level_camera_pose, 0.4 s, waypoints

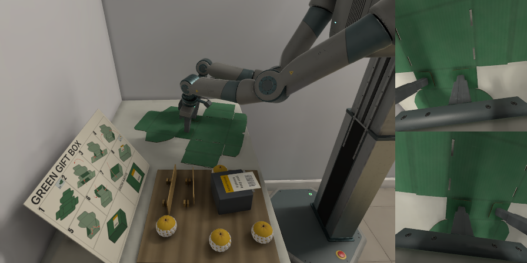R -28 667 1128, -21 97 -11, -26 -17 -95, 0. L -60 666 1001, -11 97 21, -26 18 -95, 0. Base. Camera 689, -1 56 83, 100 1 0
R493667532479597489474483405000 L485667500489597521474518405000 B500500500

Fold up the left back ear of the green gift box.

R494652532475596490474483405000 L487652500490597521474518405000
